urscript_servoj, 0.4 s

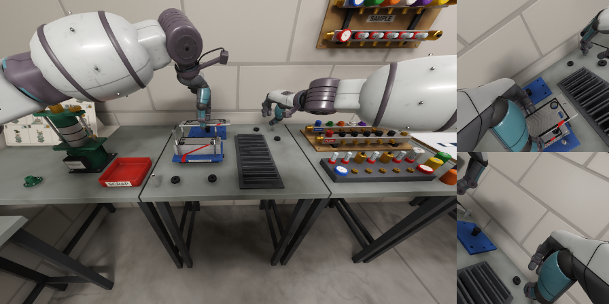R joints 150 55 -118 110 38 -34 67, 875 -194 950, 46 8 -88, 82 35 46, 27, tips 21 34 153, 30 81 155, 5 81 155. L joints 132 38 -79 104 73 -91 64, 774 72 988, -17 -1 -99, -99 1 17, 53, tips 21 -21 153, 29 -94 154, 5 -94 155. Torso joints 268. Base. Head -1 37. Camera 268 -2 1230, 79 -2 -61, -2 -100 0
servoj([2.6230, 0.9587, -2.0553, 1.9181, 0.6632, -0.5901, 1.1705]) # right
rq_move(198) # right
set_thumb([0.021, 0.034, 0.153]) # right
set_index([0.030, 0.081, 0.155]) # right
set_middle([0.005, 0.081, 0.155]) # right
servoj([2.3121, 0.6607, -1.3786, 1.8091, 1.2792, -1.5888, 1.1120]) # left
rq_move(142) # left
set_thumb([0.021, -0.021, 0.153]) # left
set_index([0.029, -0.094, 0.154]) # left
set_middle([0.005, -0.094, 0.155]) # left
set_torso([0.268])
set_base([0.000, 0.000, 0.0000])
set_head([-0.0245, 0.6535])

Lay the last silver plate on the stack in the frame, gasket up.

servoj([2.6668, 0.8438, -2.1483, 1.6395, 1.3820, -0.4758, 0.5109]) # right
rq_move(197) # right
set_middle([0.005, 0.080, 0.155]) # right
servoj([2.2963, 0.7395, -1.3907, 1.9147, 1.1632, -1.5299, 1.1401]) # left
rq_move(175) # left
set_thumb([0.022, -0.040, 0.150]) # left
set_index([0.030, -0.082, 0.152]) # left
set_middle([0.006, -0.087, 0.153]) # left
set_base([0.000, 0.000, -0.0001])
set_head([-0.0256, 0.6536])
